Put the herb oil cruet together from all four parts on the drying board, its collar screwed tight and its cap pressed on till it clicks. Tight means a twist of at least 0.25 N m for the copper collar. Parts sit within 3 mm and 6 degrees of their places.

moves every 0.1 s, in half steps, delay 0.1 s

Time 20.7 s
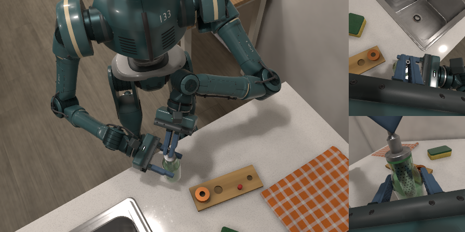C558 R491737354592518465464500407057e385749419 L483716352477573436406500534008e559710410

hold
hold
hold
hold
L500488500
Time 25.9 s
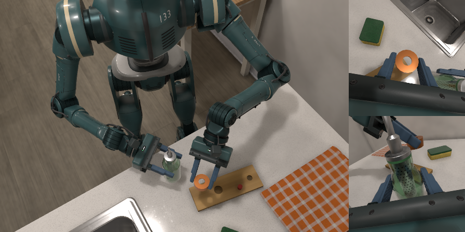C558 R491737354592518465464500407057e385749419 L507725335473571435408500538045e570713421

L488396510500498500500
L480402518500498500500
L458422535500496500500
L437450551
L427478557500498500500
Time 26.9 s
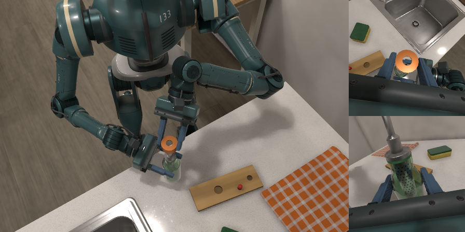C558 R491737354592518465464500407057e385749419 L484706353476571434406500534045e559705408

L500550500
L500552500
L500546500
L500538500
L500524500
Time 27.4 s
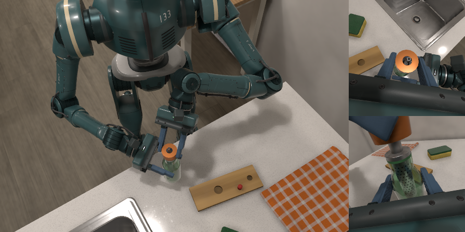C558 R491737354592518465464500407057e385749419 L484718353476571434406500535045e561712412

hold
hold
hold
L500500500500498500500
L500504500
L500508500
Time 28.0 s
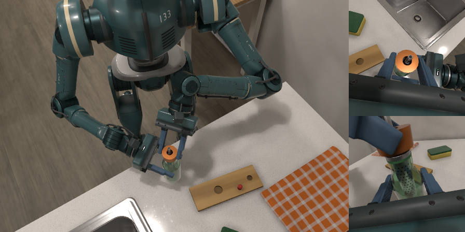C558 R491737354592518465464500407057e385749419 L484720353476571434406500534045e561713413

L500510500
L500510500
L500510500
hold
L502504500
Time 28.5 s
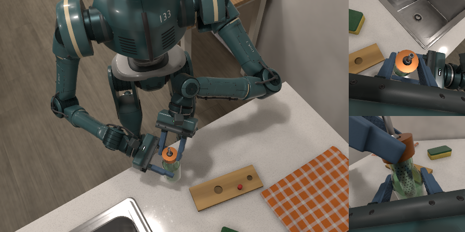C558 R491737354592518465464500407057e385749419 L484722353476571434406500534045e561714414

hold
L500504500
hold
hold
L500500500
L500502500500500500510
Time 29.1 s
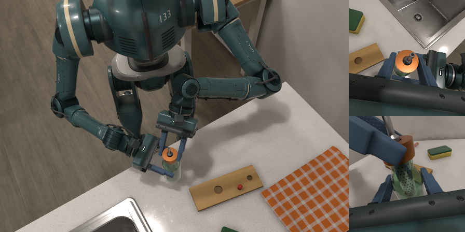C558 R491737354592518465464500407057e385749419 L484723353476571434406500534045e561714414

hold
hold
hold
L500502500504498500500
L502504498524482494500
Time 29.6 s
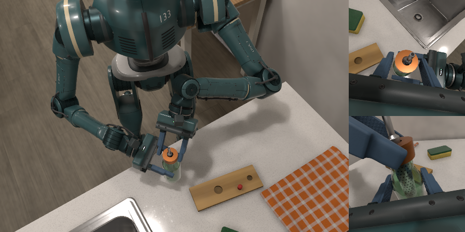C558 R491737354592518465464500407057e385749419 L484723353477572435406500533055e561714414

L502506498546462489500e443450437
L498506502560438493500e441408425
L500506506564418499500e445384433
L502502508560406507500e459386453
L502500508550398515500e476396474
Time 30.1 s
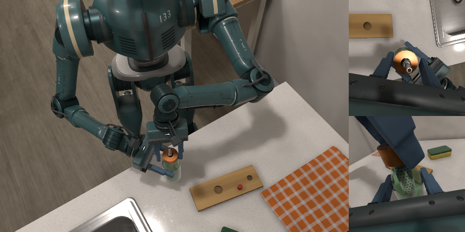C558 R491737354592518465464500407057e385749419 L484725353505596471402499480055e549697400

L500500506538394520500e488432488
L498498504528392522500e500468498
L498498504514388516500
L500500502504396504500
L498502500502434500500
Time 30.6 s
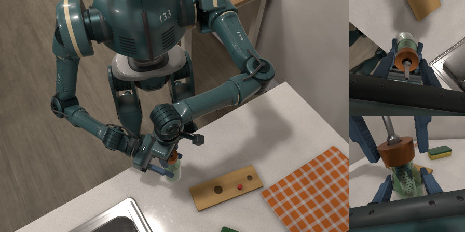C558 R491737354592518465464500407057e385749419 L485725355500600500466500406055e546682396

L498502500500476500500
L500500500
hold
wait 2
L502500500500500500460
L504500500500500500460
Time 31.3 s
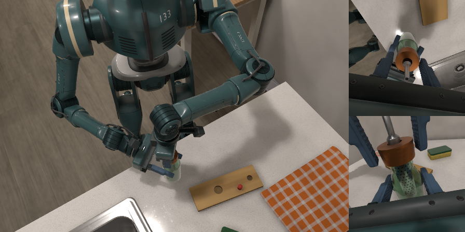C558 R491737354592518465464500407057e385749419 L485725355500600500485500401055e546682396

L502500500500500500460
L502500500500508500490
L502500500500548500490
L502500500500592500490
L500502500500612500500
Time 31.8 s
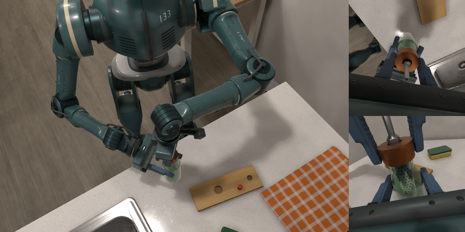C558 R491737354592518465464500407057e385749419 L485725355500600500470500404045e547682396

L500502500498614500500
L500502500498616500500
L500502498498616502500
L500502498498616502500
L500502498498618502500
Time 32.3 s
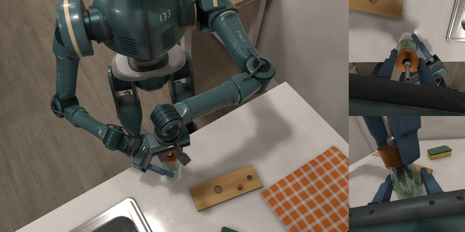C558 R491737354592518465464500407057e385749419 L485725355501600500400501491045e547681396

L498502498498616502500
L498502498498616502500
L498502498500614504500
L498502500500616504500
L496502500500616504500
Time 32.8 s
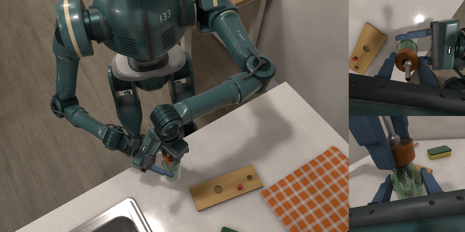C558 R491737354592518465464501407057e385749419 L485725354501600500437501578045e547680396

L496502500500616502500
L496502500500616502500
L498502502500618502500
L498502502502616502500
L498502502502616502500
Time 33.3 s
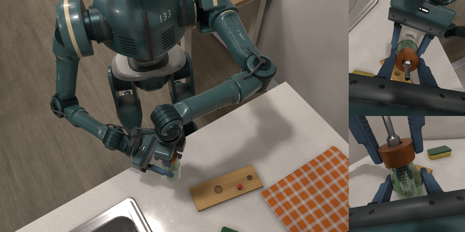C558 R491737354592518465464500407057e384749419 L485725354501600499550500586045e547679396

L498502502502616502500
L498502502500614502500
L498502502500614502500
L498502502500616500500
L498502502500616500500
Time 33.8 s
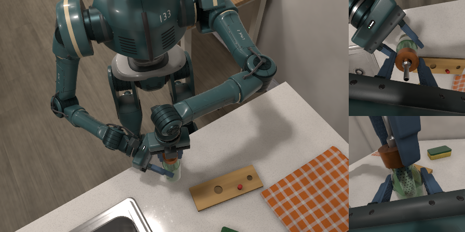C558 R491737354592518465464500407057e384749419 L485726354500600499600500495045e547679396

L500502502502608500510
L500502502502568500509
hold
hold
L500498500500492500500
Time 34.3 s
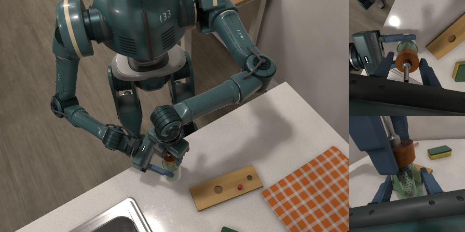C558 R491737354592518465464500407057e384749419 L485726355500600500578500438055e547679396

L500500500500452500500
L500500500500408500500
L502500500500388500500
L502500500500384500500
L500500500502386500500
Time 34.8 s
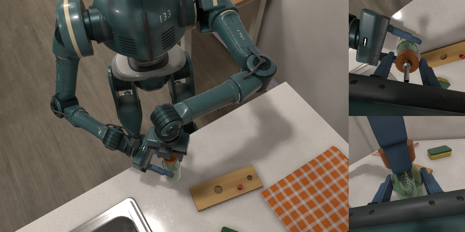C558 R491737354592518465464500407057e384749419 L485726355500600500600500501054e547679397

L500500500502384500500
L500500500500384500500
L500500500500386500500
L500500500502386500500
L500500500502384500500
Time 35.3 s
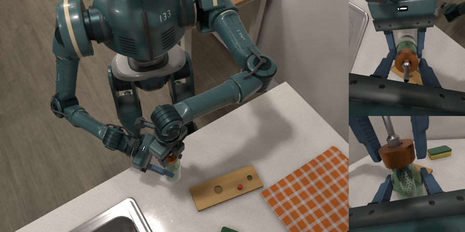C558 R491737354592518465464500407057e384749419 L485726355500600500555500584054e547679397

L500500500500384500500
L500500500500384500500
L500500500502386500500
L500500500502386500500e498512500
L500500500502384498500
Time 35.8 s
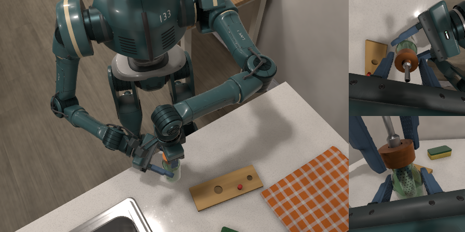C558 R491737354592518465464500407057e384748419 L485726355500600500442500581054e547681396

L500502500500386498500
L500500500500384500500
L500500500500384500500
L500500500502384500500
L500500500502386500500
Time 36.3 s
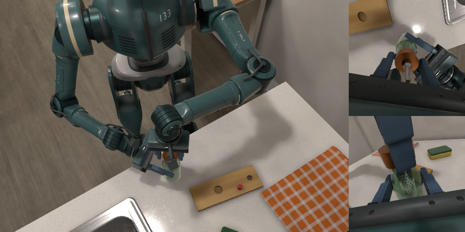C558 R491737354592518465464500407057e384748419 L485726355500600500400500497054e547681396

L500500500502386500500
L500500500500384498500
L500500500500386498500
L500500500502392500460
L500500500502432500460
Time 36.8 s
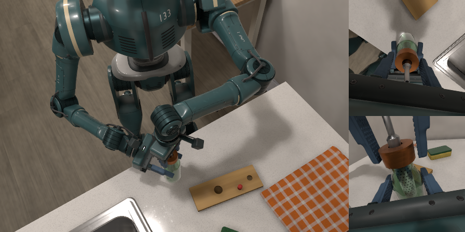C558 R491737354592518465464500407057e384748419 L485726355500600500456500410054e547682396

L500500500500476500460
L500500500500496500490
L500500500500500500490
L500500500500502500490
hold
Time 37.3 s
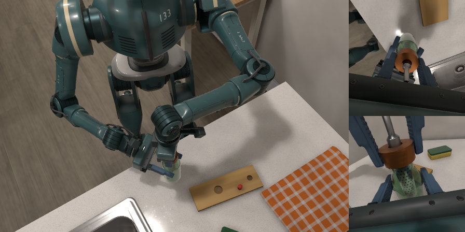C558 R491737354592518465464500407057e384748419 L485726354500600500485500401044e547683396

hold
hold
hold
L500500500500548500500
L500500500500596500500
L500500500498614500500
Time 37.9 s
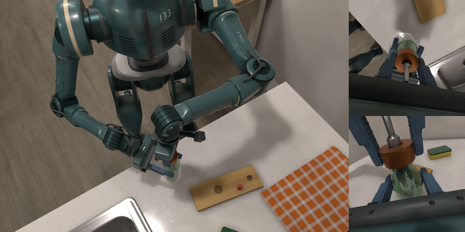C558 R491737354592518465464500407057e384748419 L485726354500600500452500412044e546682396

L500500500498616502500
L500500500498616502500
L500500500498616502500
L498500500498616502500
L498500500498616502500
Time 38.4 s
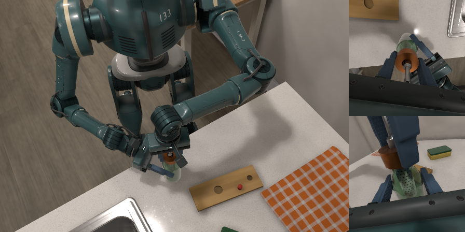C558 R491737354592518465464500407057e384748419 L485726355501600500400501502044e547681396

L498500500500616502500
L498500500500616502500
L498500500500616502500
L498500500500616504500
L498500500500616504500
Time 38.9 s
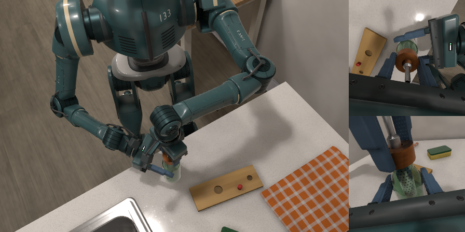C558 R491737354592518465464500407057e384748419 L485726354501600500456501590044e547680396

L498500502500616502500
L498500502500616502500
L500500500502614502500
L500500500502616502500
L500500502500616502500
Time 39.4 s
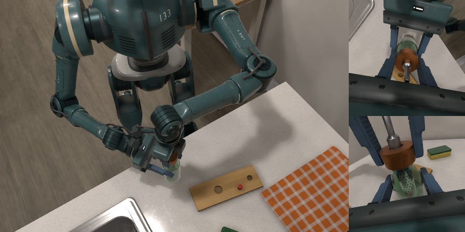C558 R491737354592518465464500407057e384748419 L485726354500600499560500580044e547679396

L500500502500616502500
L498500502500616500500
L498500500502614500500
L498500502502616500500
L500500502500616502500
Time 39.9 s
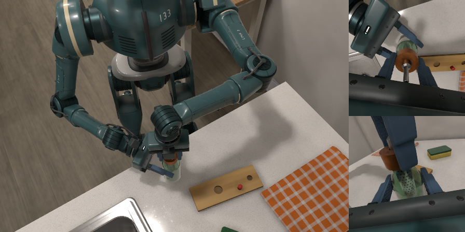C558 R491737354592518465464500407057e384748419 L485727354500600500599500484044e547679396

L500500502500606502510
L500500500500566500500
L500500500500524500500
hold
L502500500502492500500
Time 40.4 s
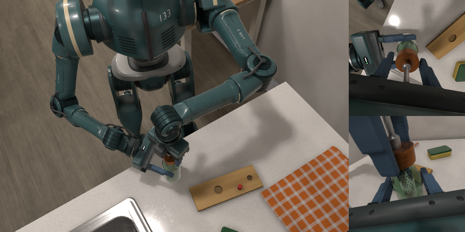C558 R491737354592518465464500407057e384748419 L485727355500600500578500437054e547679397

L500500500502450500500
L500500500500408500500
L500500500500388500500
L500500500502384500500
L500502500502384500500
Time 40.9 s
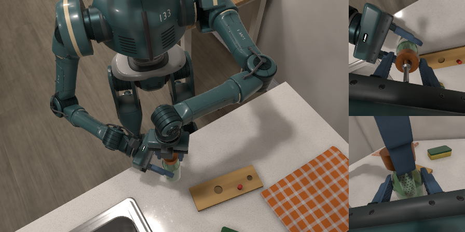C558 R491737354592518465464500407057e384748419 L485727355500600500599500511054e547679397

L500502500500384500500
L500500500500384500500
L500500500502384500500
L500500500502384500500
L500500500502386500500
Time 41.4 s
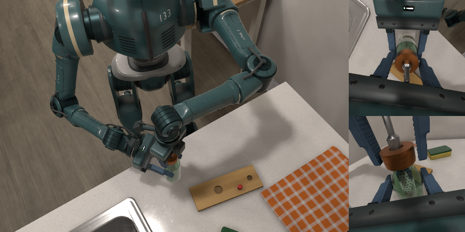C558 R491737354592518465464500407057e384748419 L485727355500600500535500594054e547680397

L500500500502386500500e500506500
L500500500500384498500
L500500500500384498500
L500498500500386500500
L502500500502384500500
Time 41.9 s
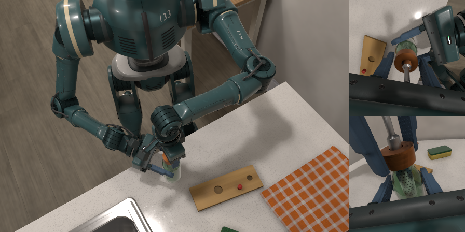C558 R491737354592518465464500407057e384749419 L485727355500600500442500581054e547680396

L502500500502392500460
L500500500500434500460
L500500500500476500460
L500500500500496500460
L500500500500508500490
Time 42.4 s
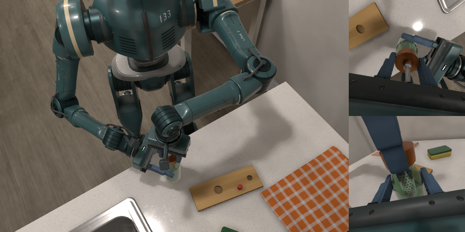C558 R491737354592518465464500407057e384749419 L485727355500600500405500531045e547681397

L500500500500546500490
L500500500500584500490
L498502500498602500500
L498502500498604500500
L498502500500606502500
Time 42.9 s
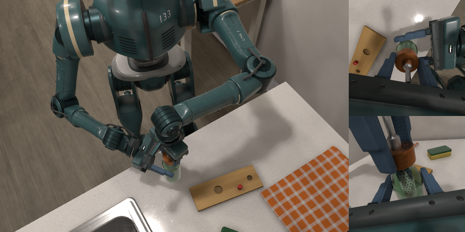C558 R491737354592517465464500407057e384749419 L485727355500600500442500581045e547680396

L500502500500604502500
L498502500498604502500
L498502500498606502500
L498502500500606502500
L498502500500604502500
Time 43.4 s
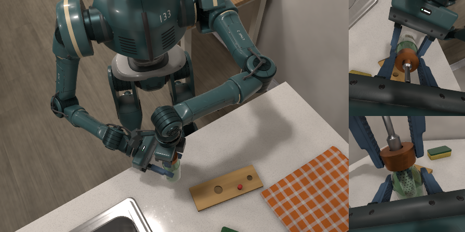C558 R491737354592517465464500407057e384749419 L485727355500600500536500593045e547680396

L498502500498604502500
L498502500498602502500
L498502500498588502500
L498502500500568502500
L498502500500550502500
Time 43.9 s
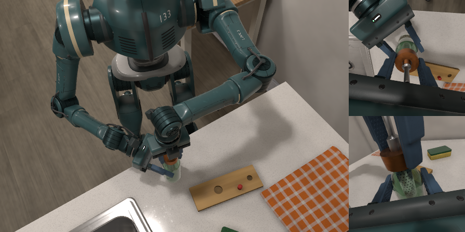C558 R491737354592518465464500407057e384749419 L485727354501600500595499530045e547679396

L498500500498536502500
L498500500498520502500
L500500500500508502500
hold
hold
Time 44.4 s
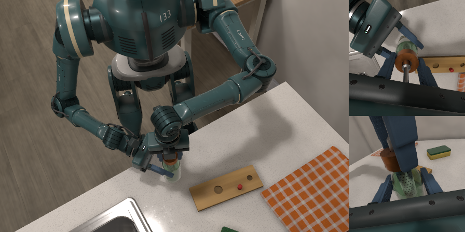C558 R491737354592518464463500407057e385749420 L485727355500600500600500509045e547679396

L500500500500516500500
L500500500500528500500
L500500500500522500500
hold
hold
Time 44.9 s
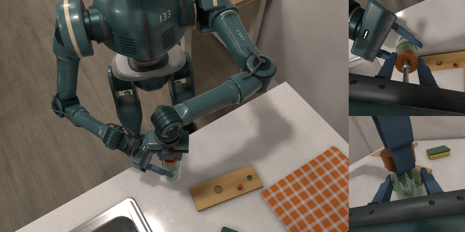C558 R491737353591518463462500407057e385749420 L485727355500600500600500497044e547679396

L500500500500504502514
hold
hold
hold
L500498500500498500500
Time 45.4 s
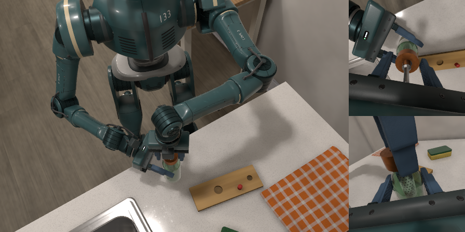C558 R491737354592517465464500407057e384749419 L485727355499600500600501496058e547679397

L500484500500480498500
L500464500500458498500
L500444500500434500500
L502432500500416500500
L506430498502408502500
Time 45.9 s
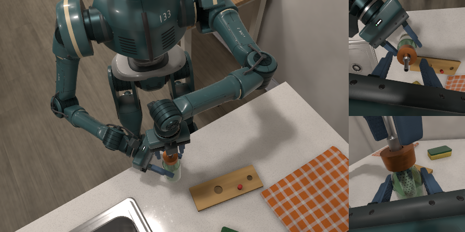C558 R491737354592517465464500407057e384749419 L485718355500600500594500534058e547676396

L512438498504406504500e508454508
L532462496508406512500e534470516
L550486493510406520500e558498525
L554504491512408524500
L550512489510410526476
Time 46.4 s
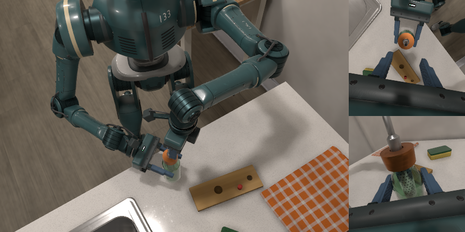C558 R491737354592518465464500407057e384749419 L495707353485599502525502597058e557670402

L554528485498412526500
L564546481488414524500
L570560479482418522500
L570570477480422520500
L568576477480420520500
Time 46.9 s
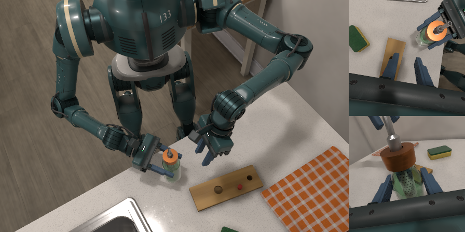C558 R491737354592518465464500407057e384749419 L512721348472592472448510585034e578681418

L568578479478418520500
L568576481478420520500
L570574481478420520500
L570572483478422518500
L566566485480426518500
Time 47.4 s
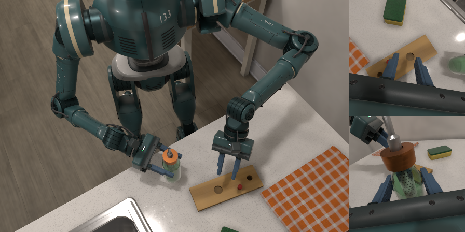C558 R491737354592518465464500407057e384749419 L531741343491578439403508523034e586694432

L552550489484440516500
L538534492488458510500
L520516494494478504500
hold
hold
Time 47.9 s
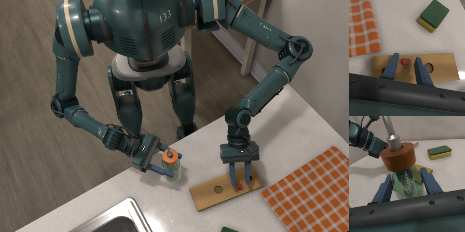C558 R491737354592518465464500407057e384749419 L539749342507572431401500490034e586701435

hold
L500516498500500500495
L502530494
L502534494e494508496
L502528494e496504496
L502516496
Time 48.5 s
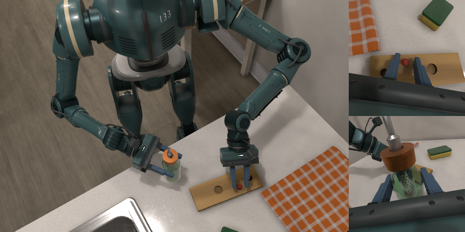C558 R491737354592518465464500407057e384749419 L539755340507572431401500490029e584703434

hold
hold
L500498500500500500471
hold
hold
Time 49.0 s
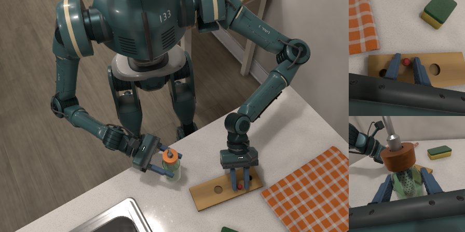C558 R491737354592518465464500407057e384749419 L540757340507572431401500490023e584703434

hold
hold
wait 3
L500478500
L496454500500502500500
L492430502500508500500
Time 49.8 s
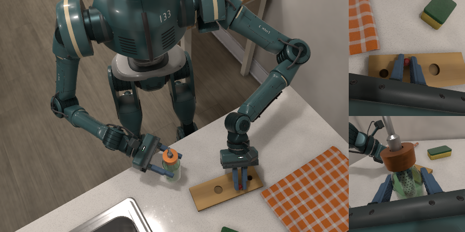C558 R491737354592518465464500407057e384749419 L540755340507572431401500490014e585703434

L488412502500512500500
L484402504500514500500
L480394504500514500500e510450496
L474398504500516500500e506450492
L464400506500518500500
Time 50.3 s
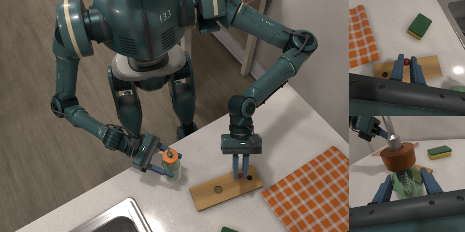C558 R491737354592518465464500407057e384749419 L535728341499572431400500502014e588690434

L446412509500518500500
L428424513500520500500
L410444515500520500500
L402466517500516500500
L396482517500514500500e461488446
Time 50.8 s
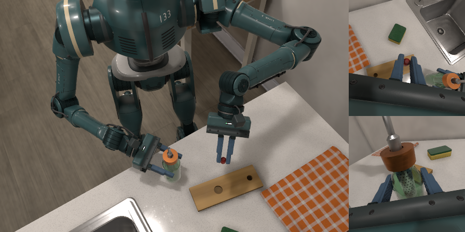C558 R491737354592518465464500407057e385749419 L516708344487572432402500519014e582683423

L394492517500516500500e455486445
L398500519500516500500
L404502517500514502500
L424502513500510502500
L450500509500506500500
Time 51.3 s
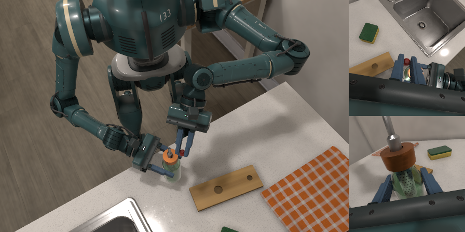C558 R491737354592517465464500407057e384748419 L489706348477572434405500532014e570682410

L474500506
hold
hold
hold
hold
L500502512
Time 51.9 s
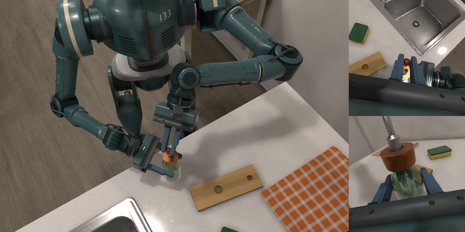C558 R491737354592518465464500407057e384748419 L484706349477572435406500534014e567682408

L500502522
L500504520
L500506512
L500508504
L500508502
